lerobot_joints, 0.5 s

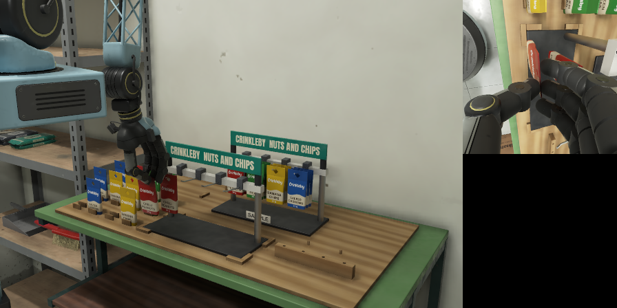R joints -34 49 1 141 14 -27 7, 440 228 198, 28 7 -96, 93 23 29, 0, tips 0 -11 175, 30 8 177, 0 10 178, -30 5 177. Torso joints 873. Camera -186 -925 614, 60 75 -26, 78 -62 0
{"j1.pos": -33.9, "j2.pos": 49.5, "j3.pos": 0.9, "j4.pos": 140.9, "j5.pos": 14.5, "j6.pos": -27.1, "j7.pos": 6.7, "grip.pos": 0, "thumb_x.pos": 0.0, "thumb_y.pos": -11.0, "thumb_z.pos": 175.5, "index_x.pos": 30.3, "index_y.pos": 8.2, "index_z.pos": 177.0, "middle_x.pos": 0.0, "middle_y.pos": 10.2, "middle_z.pos": 178.3, "ring_x.pos": -30.3, "ring_y.pos": 5.5, "ring_z.pos": 176.9, "t1.pos": 872.8}

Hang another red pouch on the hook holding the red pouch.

{"j1.pos": -30.8, "j2.pos": 49.6, "j3.pos": 0.3, "j4.pos": 141.6, "j5.pos": 11.9, "j6.pos": -28.8, "j7.pos": 6.4, "grip.pos": 0, "thumb_x.pos": 0.0, "thumb_y.pos": -7.0, "thumb_z.pos": 173.9, "index_x.pos": 30.3, "index_y.pos": 7.3, "index_z.pos": 176.7, "middle_x.pos": 0.0, "middle_y.pos": 5.3, "middle_z.pos": 176.4, "ring_x.pos": -30.3, "ring_y.pos": 5.2, "ring_z.pos": 176.7, "t1.pos": 872.8}
